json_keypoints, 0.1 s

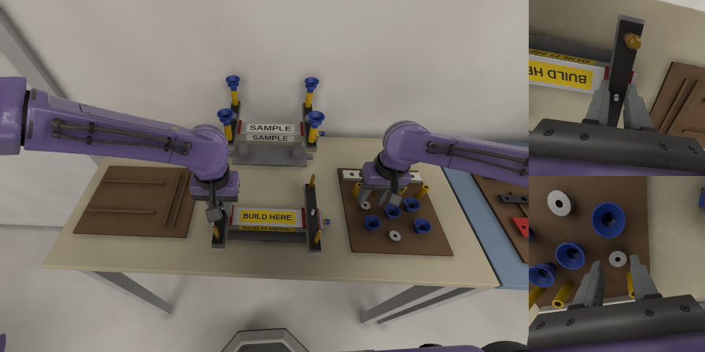R 461 -301 907, 0 0 -100, 9 100 0, 38. L 429 82 942, 0 0 -100, 9 100 0, 23. Base. Camera 125 -4 1463, 61 -3 -79, -5 -100 0
{"right": {"points": [460.7, -301.6, 1027.3, 458.2, -330.2, 907.3, 463.3, -272.7, 907.4]}, "left": {"points": [429.7, 82.0, 1061.7, 431.2, 103.6, 941.7, 427.2, 60.4, 941.7]}, "base": [0.0, 0.0, 0.000]}

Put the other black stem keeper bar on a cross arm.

{"right": {"points": [460.6, -301.5, 1027.4, 458.1, -330.1, 907.4, 463.3, -272.6, 907.5]}, "left": {"points": [429.4, 82.0, 1054.1, 430.3, 91.9, 934.1, 428.3, 71.9, 934.1]}}
